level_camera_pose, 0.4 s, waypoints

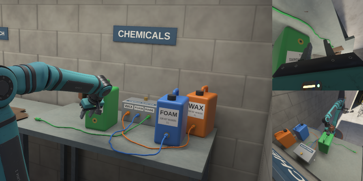R -239 406 1274, -39 81 44, -75 0 -66, 40. Camera 520, 1 20 98, 100 -6 0
R440602569461581544425500434040

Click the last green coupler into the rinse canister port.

R413603583450575543434500425040
